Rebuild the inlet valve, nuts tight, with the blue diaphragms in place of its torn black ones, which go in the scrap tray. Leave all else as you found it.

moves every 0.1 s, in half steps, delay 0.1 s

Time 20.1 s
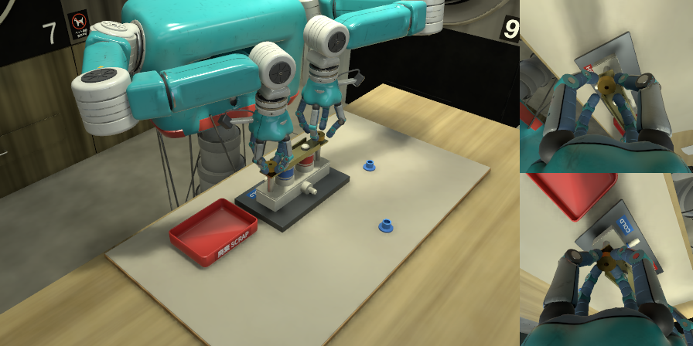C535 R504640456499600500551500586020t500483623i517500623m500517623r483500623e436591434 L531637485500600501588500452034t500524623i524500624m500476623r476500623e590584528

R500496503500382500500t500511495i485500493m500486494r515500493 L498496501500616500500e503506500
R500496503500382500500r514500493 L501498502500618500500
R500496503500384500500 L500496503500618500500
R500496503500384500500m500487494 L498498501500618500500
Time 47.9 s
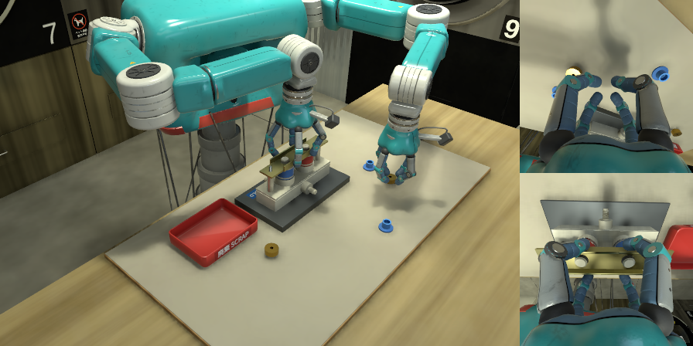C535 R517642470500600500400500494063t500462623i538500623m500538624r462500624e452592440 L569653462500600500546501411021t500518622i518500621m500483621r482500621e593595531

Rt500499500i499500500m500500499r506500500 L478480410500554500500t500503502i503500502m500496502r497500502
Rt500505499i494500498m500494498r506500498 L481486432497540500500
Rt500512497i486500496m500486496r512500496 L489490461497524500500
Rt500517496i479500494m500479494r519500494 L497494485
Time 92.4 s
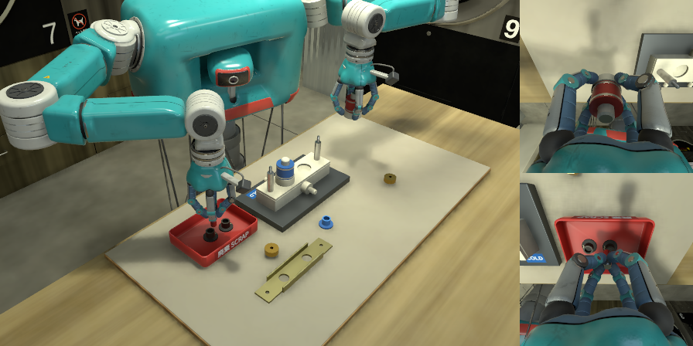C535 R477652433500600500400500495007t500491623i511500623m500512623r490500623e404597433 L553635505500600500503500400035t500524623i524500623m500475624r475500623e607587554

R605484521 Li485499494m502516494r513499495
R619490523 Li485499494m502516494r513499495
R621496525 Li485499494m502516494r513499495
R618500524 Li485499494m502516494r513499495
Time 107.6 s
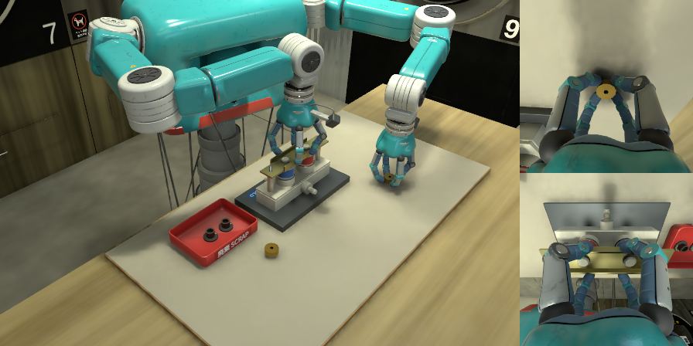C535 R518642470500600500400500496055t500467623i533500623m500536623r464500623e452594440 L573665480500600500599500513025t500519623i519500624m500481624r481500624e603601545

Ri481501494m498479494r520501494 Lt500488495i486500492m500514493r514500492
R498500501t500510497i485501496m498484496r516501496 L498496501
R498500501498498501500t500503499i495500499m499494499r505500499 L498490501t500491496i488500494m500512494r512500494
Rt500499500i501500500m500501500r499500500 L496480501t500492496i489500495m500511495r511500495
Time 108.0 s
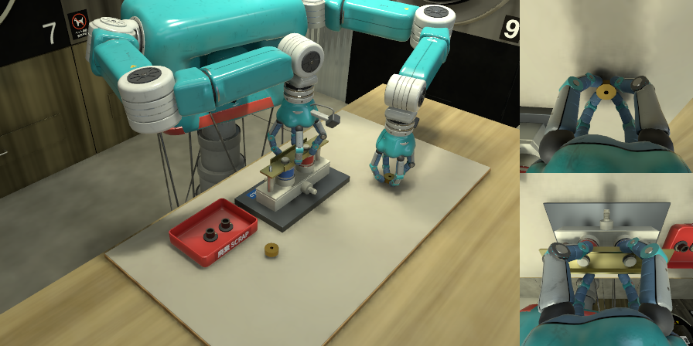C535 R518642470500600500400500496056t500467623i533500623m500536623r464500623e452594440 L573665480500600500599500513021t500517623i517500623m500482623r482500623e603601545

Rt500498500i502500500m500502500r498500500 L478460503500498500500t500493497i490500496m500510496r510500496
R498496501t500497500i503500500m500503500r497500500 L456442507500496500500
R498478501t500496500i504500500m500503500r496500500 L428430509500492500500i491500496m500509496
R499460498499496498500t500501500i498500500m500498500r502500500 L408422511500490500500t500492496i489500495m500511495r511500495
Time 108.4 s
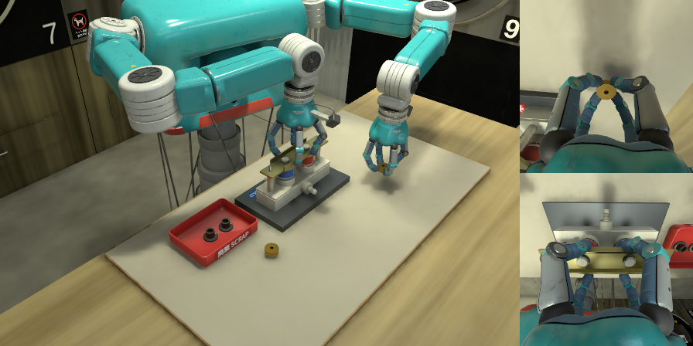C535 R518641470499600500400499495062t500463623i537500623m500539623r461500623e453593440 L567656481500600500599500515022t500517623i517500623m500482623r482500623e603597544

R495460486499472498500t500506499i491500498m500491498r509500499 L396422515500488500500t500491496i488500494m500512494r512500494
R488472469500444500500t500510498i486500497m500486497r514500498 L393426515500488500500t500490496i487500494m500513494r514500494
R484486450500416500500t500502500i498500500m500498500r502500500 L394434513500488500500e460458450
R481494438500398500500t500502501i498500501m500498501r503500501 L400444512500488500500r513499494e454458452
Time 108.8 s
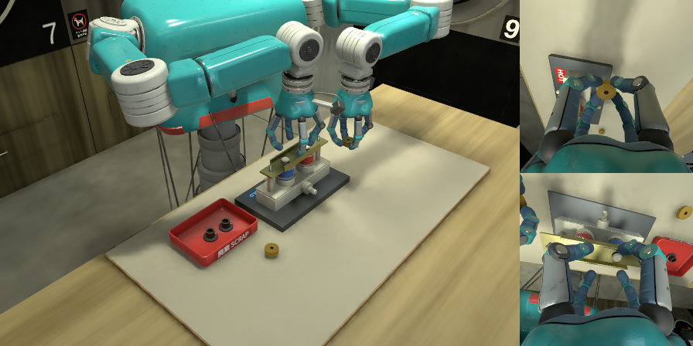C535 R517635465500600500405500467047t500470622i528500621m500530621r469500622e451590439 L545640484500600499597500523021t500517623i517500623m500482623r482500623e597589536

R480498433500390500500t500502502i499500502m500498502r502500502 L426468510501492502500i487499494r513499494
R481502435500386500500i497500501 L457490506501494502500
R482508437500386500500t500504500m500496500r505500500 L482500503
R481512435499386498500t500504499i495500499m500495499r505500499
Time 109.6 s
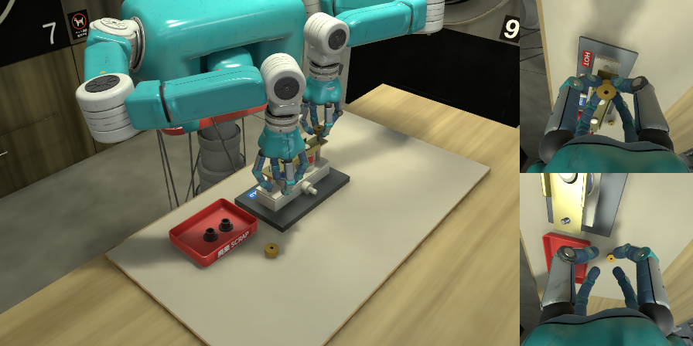C535 R508640436500600500539500408034t500476623i523500622m500524622r477500622e437594434 L531636485500600500596500529021t500517623i517500623m500482623r482500623e590584528

R479554436499390498500 Lt500490495i488499494r513499494
R481568442499400498500
R488564462497432500500 Li488499494r513499494
R496550483498468501500 Li488499494r513499494
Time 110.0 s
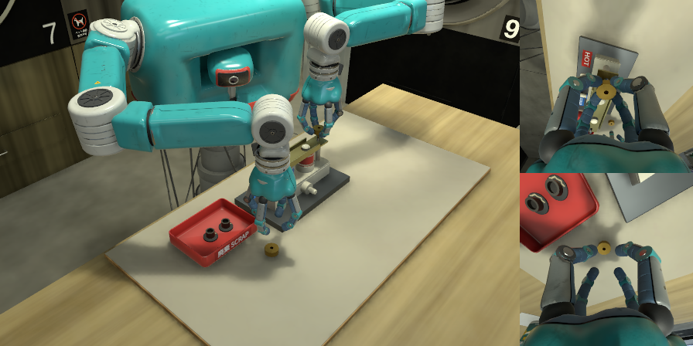C535 R504653423500600500591500460038t500474623i526500623m500526623r474500623e432600433 L531636485500600500596500529021t500517623i517500623m500482623r482500623e590584528

R500526497500488500500 Li488499494r513499494
Li488499494r513499494
Li488498494m501512494r513498494
Li488498494m501512494r513498494
Li488498494m501512494r513498494
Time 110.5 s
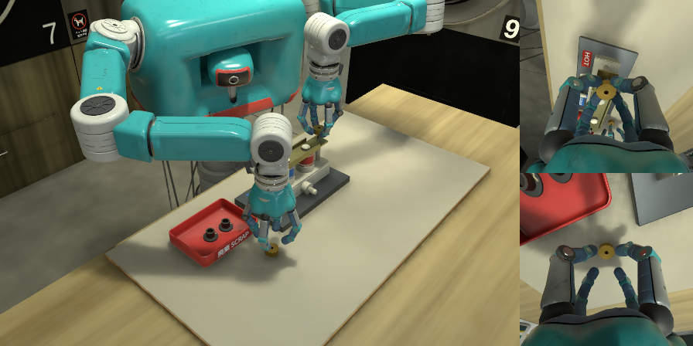C535 R504658422500600500595500468038t500474623i526500623m500526623r474500623e432603433 L531636485500600500596500529021t500517623i517500623m500482622r482500623e590584528

R498498501 Li488498495m501512495r513498495
Li488498495m501512495r513498495
R498506501 L498504501i488498494r513498494
R500514503 L498512501i488498494m501513494r513498493
R500526503 L498514501i488498494m501513494r513498493
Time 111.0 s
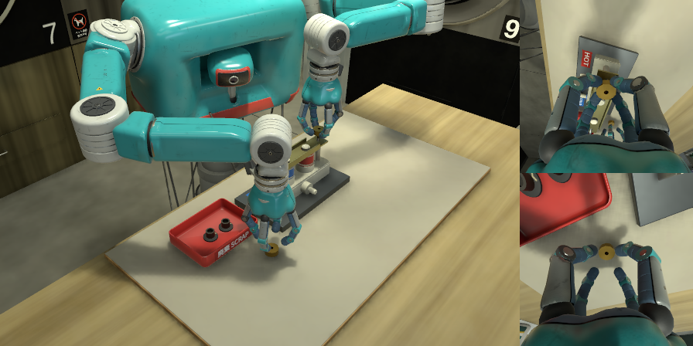C535 R504659422500600500595500468038t500474623i526500623m500526623r474500623e432604433 L531637485500600500596500529021t500517623i517500623m500482623r482500623e590584528

R501530502t500504500i496500500m500496500r504500500 L498510501i488498494m501512494r512498494
R498526501t500505500i495500500r505500500 L498506501i488498494m501513494r512498494
R498514501t500505500i495500500m500496500r505500500 Li488498494m501512494r512498494
R498504501t500505500i495500500m500495500r505500500 L498498501t500490495i488498495m501512495r512498495
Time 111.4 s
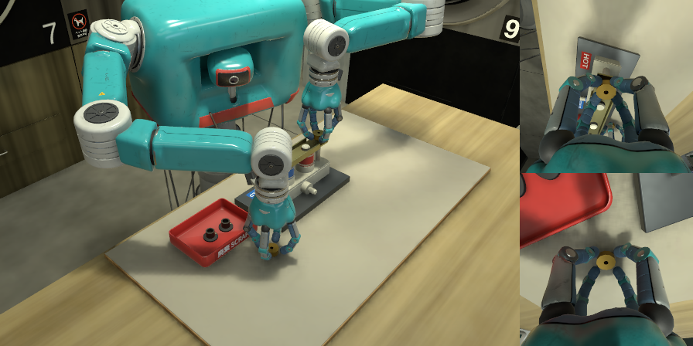C535 R504666422500600500595500468031t500478623i522500623m500523623r478500623e433607434 L531639485500600500596500529021t500517623i517500623m500482622r482500623e590585528

Rt500505500i495500500r505500500 Li488498495m501512495r512498495
Rt500505500i495500500m500495500r503500500 Li488498495m501512495r512498495
Rt500502500i495500500m500498500r499500500 Li488498494m501513494r512498494
Rt500503498i495500498m500495498r505500498 Li488498494m501513494r512498494
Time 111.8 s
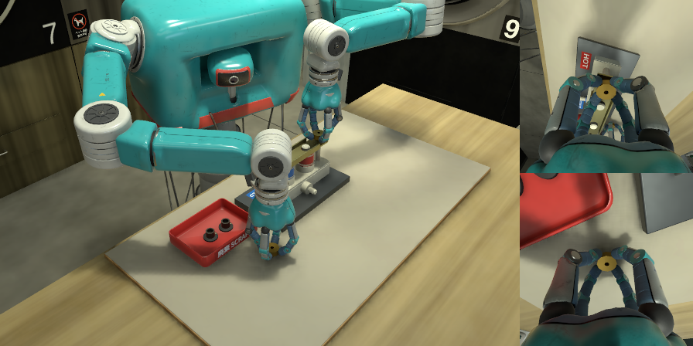C535 R504666422500600500595500468024t500482624i518500624m500520624r481500624e432607434 L531639485500600500596500529021t500517623i517500623m500482623r482500623e590585528

Rt500507496i491500495m500490495r511500495 Li488498494m501513494r512498494
Rr512500495 L498498501500508500500i488498494m501513494r512498494
R500490500r510500496 L498498501500548500500i488497494m501513494r512497494
R498476504500498500500 L498498501500590500500i488497494m501513494r512497494
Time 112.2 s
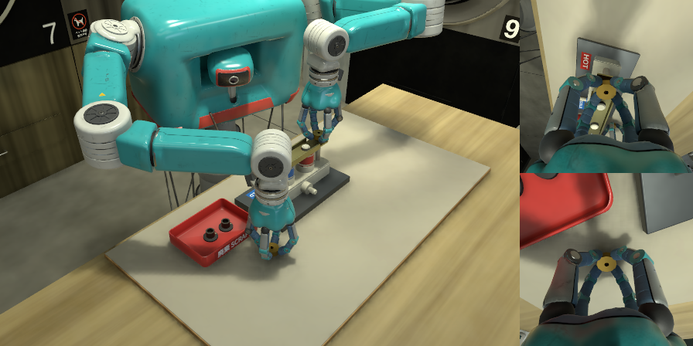C535 R504666422500600500595500468022t500483623i517500623m500519623r482500623e432607434 L531639485500600500597500523021t500516623i517500623m500482623r482500623e590586528

R499440523499490498500 L498498501500610500500i488497495m501513494r512497495
R499408547497480500500 L498498501500614500500i488497495m501513494r512497495
R498396577498466501500 L498498501500614500500i488497495m501513494r512497495
R498404597501456502500t500507497i490500496m500490496r511500495 L498498501500614500500i488497494m501513494r512497495
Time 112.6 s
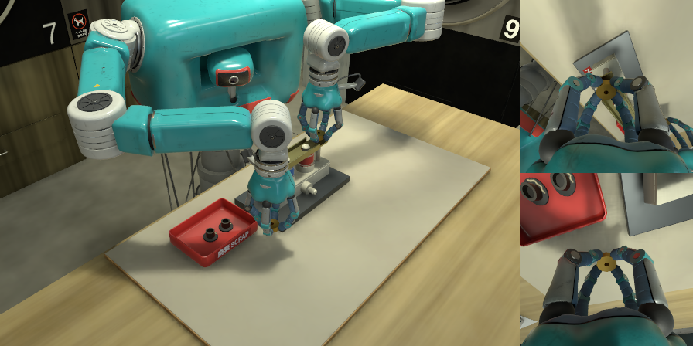C535 R504652429500600499598499478022t500483623i517500623m500519623r482500623e432602433 L531639485500600500584500446021t500516623i517500623m500482623r482500623e590588528

R497416610501452502500i489500495m500489495r512500494 L498498501500616500500i488497494m501513494r512497495
R497432610500452500500t500509496i488500494m499488494r514500493 L498498501500616500500i488497494m501513494r512497495
R498462584500462500500r513500494 L498498501500614500500i488497495m501513494r512497495
R499490550500478500500 L498498501500614500500t500491496i490497496m501512495r510497496
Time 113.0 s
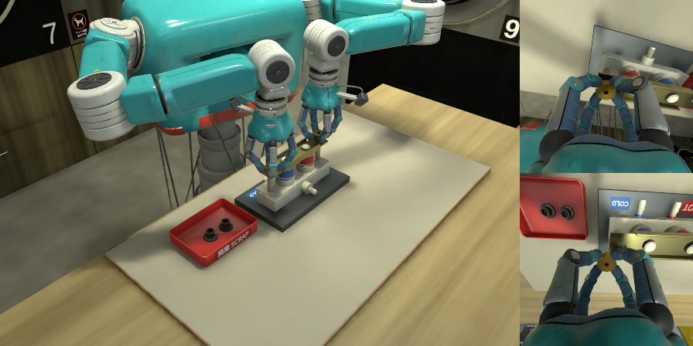C535 R504636451501600499599499513021t500483623i517500623m500518622r482500623e434593434 L531639485500600500515500401021t500516623i517500623m500482623r482500623e590590528

R499502523501490502500m499488495 L498498501500614500500t500493497i492497497m501510496r508497497
R499500508 L498498501500616500500i492497497m501510496r508497497
L498498501500616500500i492497496m501510495r508497496
L498498501500614500500i491497496m501510496r508497497
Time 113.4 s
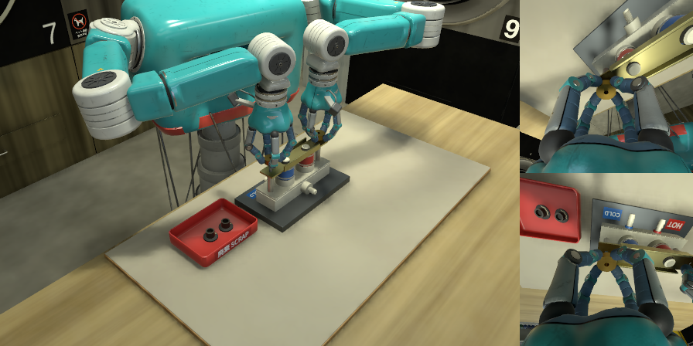C535 R504636456500600500598500520021t500484623i517500622m500518622r482500623e436593434 L531639485500600500436500423022t500517623i517500623m500482623r482500623e590591527

L500498503500614500500i492497496m501510496r508497497
L500498503500616500500i492497496m501510495r508497496
L500498503502616499500i492497496m501510495r508497496
L500498503500614497500i492497496m501510495r508497496
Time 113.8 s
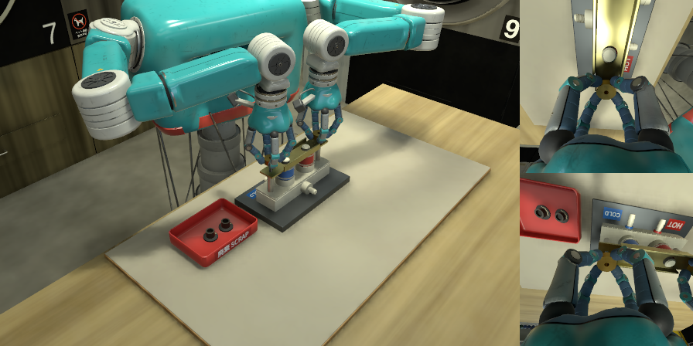C535 R504636455500600500598500519021t500484623i517500622m500518622r482500623e436593434 L531639485499600500400499497022t500517623i517500623m500482623r482500623e590593527

L498498501500614500500i491497497m501510496r508497497
L500498503500614500500i492497497m501510496r508497497
L500498503500614500500i492497497m501510496r508497497
L500498500500616500500i491497496m501510496r508497497
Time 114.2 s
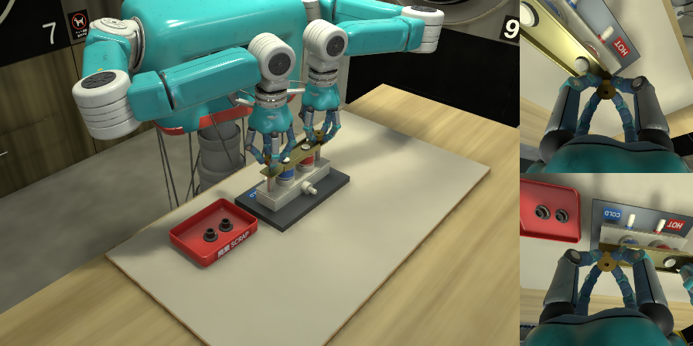C535 R504636455500600500598500519021t500484623i517500622m500518622r482500623e436593434 L531639485500600500431500572022t500517623i517500623m500482623r482500623e590594527

L500498500500616500500i491497496m501510496r508497497
L500498500500614500500i491497496m502511495r509497496
L500498500500614500500t500491496i490497496m502512495r510497496
L500498500500608500500t500493497i492498496m501509496r508497497
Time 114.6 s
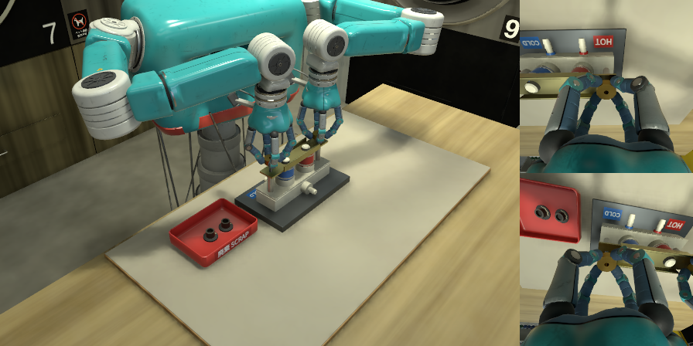C535 R504636455500600500598500519021t500484623i517500622m500518622r482500623e436593434 L531639485499600500509500600022t500517623i517500623m500482623r482500623e590595527

L498498501499570498500t500498499i497499499m500503499r503499499
L498498501499526498500t500501500i501500500m500499500r499500500
Rm499488495 L498494501t500502500i502500500m500498500r498500500
Rm499488495 L498492501t500503500i503500500m500497500r497500500
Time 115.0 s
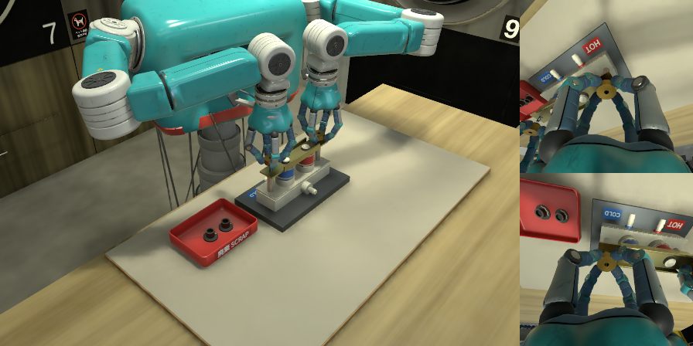C535 R504636455500600500598500519021t500484623i517500622m500518622r482500623e436593434 L531639485500600500548500588024t500518623i518500623m500481623r481500623e590596527

Rm499488494 L498492501t500504500i504500500m500496500r496500500
Rm499488494 Lt500505500i505500500
Rm499488494 Lt500503500
Rm499488495
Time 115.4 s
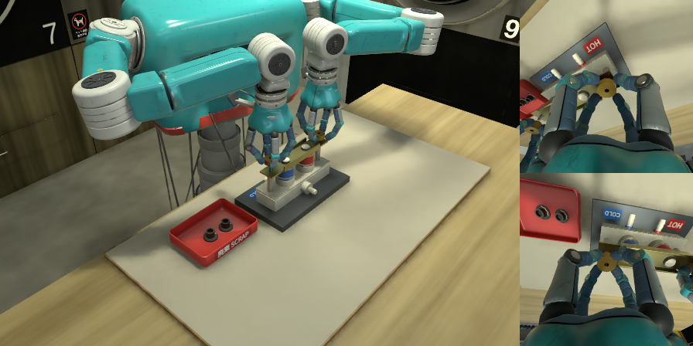C535 R504636455500600500598500519021t500484623i517500622m500518622r482500623e436593434 L531638485500600500548500588033t500523623i523500623m500477623r477500623e589595527

Rm499488495 Lm500499500r499500500
R500502503m498488495
R498506504m498488495
R497512502m498488495
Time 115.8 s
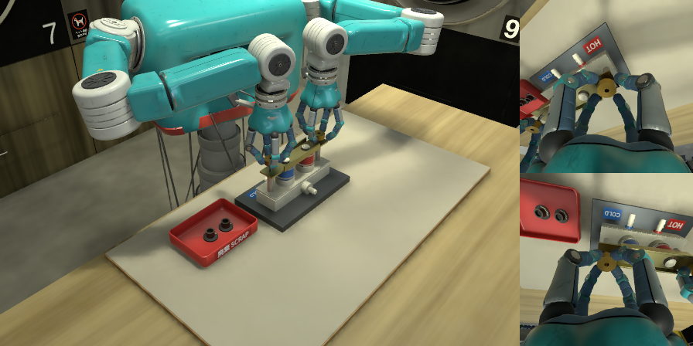C535 R504637456500600500598500519021t500484623i517500622m500518622r482500623e436593434 L531638485500600500548500588034t500524623i524500623m500476623r476500623e589595527

R498514501m498488494
R498510501m498488494
Rm498488494
Rm498488495
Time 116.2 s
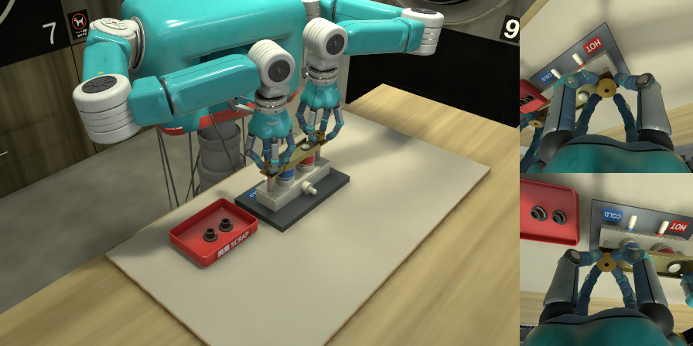C535 R504640456500600500598500519021t500484623i517500622m500518622r482500623e436595434 L531638485500600500548500588034t500524623i524500623m500476623r476500623e589595527

Ri489500495m498488495
R498500501500508500500m498488495
R500498503500548500500m498488494
R500498503500590500500m498488494 L501496502500492500500
R500498503500610500500m498488495 L501488502500450500500
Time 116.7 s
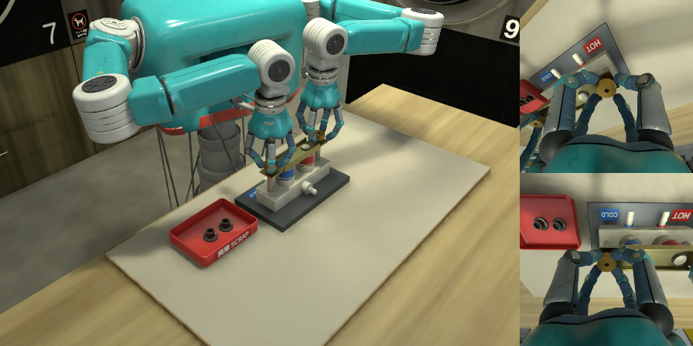C535 R504640456500600500600500496021t500484623i517500622m500518622r482500623e436594434 L531638485500600500547500588034t500524623i524500623m500476623r476500623e589595527

R500498503500614500500m498488495 L498482501500406500500
R500498503499614498500m498488495 L498486501500384500500
R501498502499616498500m498488495 L498494501500380500500
R501498502502616499500m498488494 L498496501498380501500
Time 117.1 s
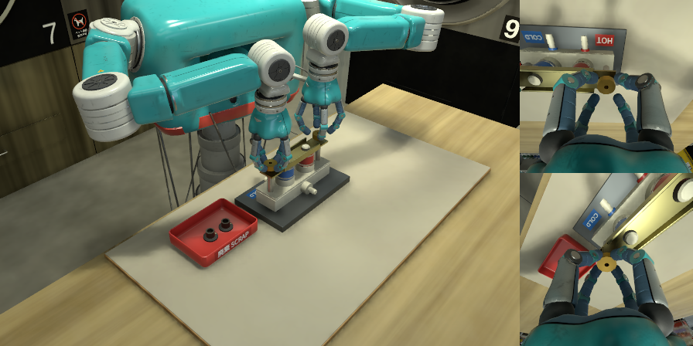C535 R504640456500600499564499423021t500484623i517500622m500519622r482500623e436594434 L531636485500600500481500598034t500524623i524500623m500476623r476500623e589593527

R501498502502614499500m498488495 L498498501498380501500e502488503
R501498502500614500500m498488495 L498498501500380500500
R501498502500616500500m498488495 L498496501500378500500
R498498501500616500500m498488494 L500496500499378498500
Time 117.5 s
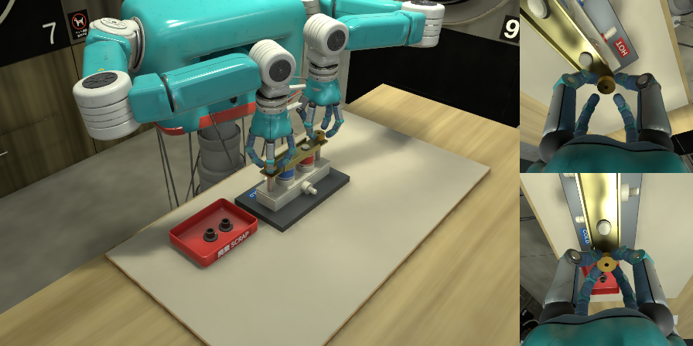C535 R504640456500600500485500401021t500484623i517500622m500519622r482500623e436593434 L531636485500600500412500548034t500524623i524500623m500476623r476500623e590591527

R498498501500614500500m498487494 L501498502499380498500
R500498500500614500500m498488494 L500498503498380501500
R498498501499616498500m498488495 L498498501498380501500
R498498501499616498500m498488495 L500496500500380500500
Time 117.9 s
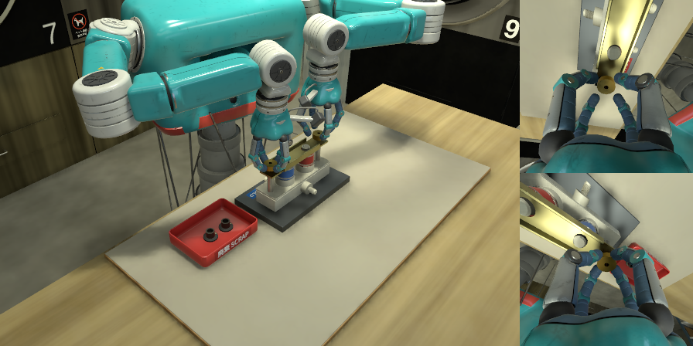C535 R504640456500600500416500446021t500484623i517500623m500518622r482500623e436592434 L531636485500600500408500461034t500524623i524500623m500476623r476500623e590589527

R498498501500614500500m498488495 L500496500500380500500
R498498501500614500500m498488495 L500498503500378500500
R498498501500616500500m498488495 L500498503500378500500
R498498501500616500500m498488495 L498496501499380498500
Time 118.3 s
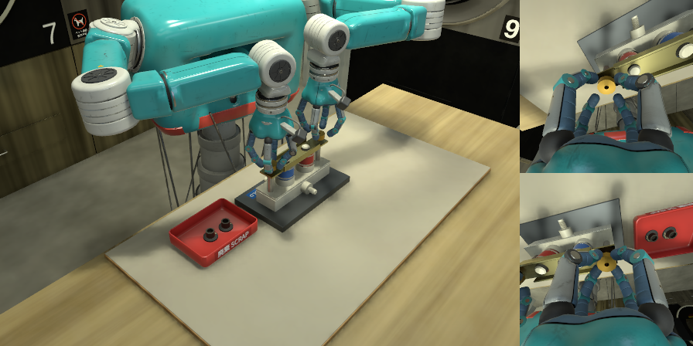C535 R504640455500600499404500528021t500484623i517500623m500518622r482500623e436591434 L531636485500600500472500404034t500524623i524500623m500476623r476500623e590587528

R498498501500614500500m498488495 L498498501499380498500
R498498501500614500500m498488495 L500506503498380501500
R500498503502616499500m498488495 L500514503498388501500t500495500i496500500m500504500r505500500
R500498503502616499500m498488495 L500512503500430500500t500494500i495500500m500505500
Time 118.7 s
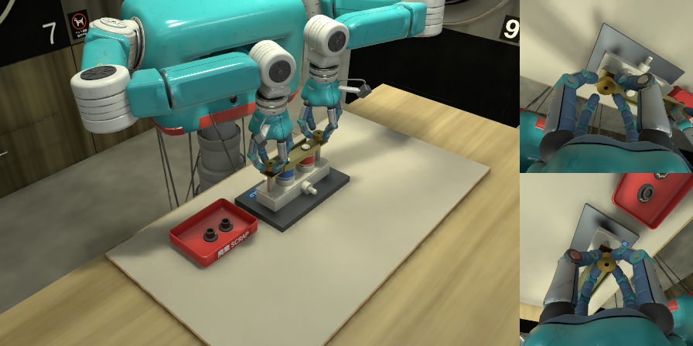C535 R504640455500600500457500590021t500484623i517500623m500518622r482500623e436590434 L531637485500600500556500417034t500524623i524500623m500476623r476500623e590585528

R498498504500614500500m498488494 L498502501500474500500t500494500i495500500m500505500r506500500
R500498503500614500500m498488494 Lt500494500i495500500m500505500r506500500
R500498503500608500500t500507497i491500496m498491496r510500496 Lt500498500i495500500m500505500r506500500
R500498503500570500500t500502499i497500499m499497499r503500499 Lt500500499i497500500m500500499r501500500
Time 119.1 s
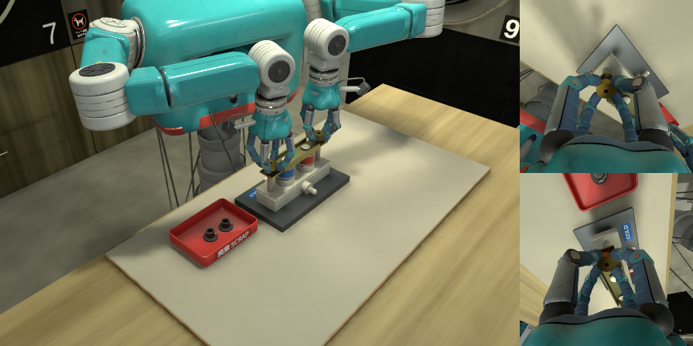C535 R504640455500600500539500592021t500484623i517500623m500518622r482500623e435589434 L531638485500600500572500431024t500518624i519500624m500481624r482500624e590586528

Rt500499500i501500500m500501500r499500500 L500498503500508500500t500495497i494500497m500506497r506500497
R500494503t500498500i502500500m500502500r498500500 L498498501500550500500t500490496i490500495m500511495r511500494
R500490503500492500500t500497500i503500500m500503500r497500500 L498498501502594499500t500488495i486500493m500514494r515500492
R500486503500450500500t500496500i504500500m500504500r496500500 L498496501500614500500
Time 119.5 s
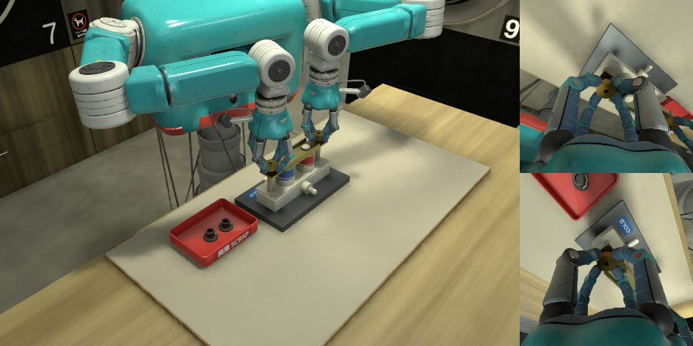C535 R504639456500600500557500582026t500481623i519500623m500520622r480500623e435588434 L531638485500600500553500415022t500517623i518500623m500481623r483500623e590586528

R500482500500406500500t500496500i504500500 L498496501500620500500t500490495
R500486500500384500500t500497500 L500496503500622500500e500502500
R498494501500380500500t500498500i502500500 L500496503500620500500
R500498503499378498500r499500500 L500496503500620500500
